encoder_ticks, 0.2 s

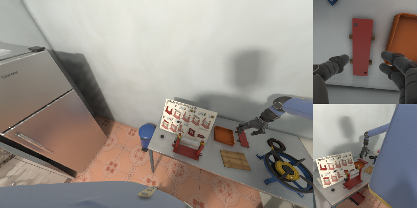R joints 92 49 -120 82 -58 3 28, 839 -490 100, 8 0 -100, -9 100 0, 67, tips 0 -46 177, 15 44 178, -15 44 178. Torso joints 879. Camera 133 22 878, 66 28 -70, 38 -92 -1
3097,2610,677,2979,1390,2080,2370,67,0,-46,177,15,44,178,-15,44,178,879

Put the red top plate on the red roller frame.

3074,2574,673,2888,1372,2149,2328,68,0,-45,177,15,44,178,-15,44,178,879
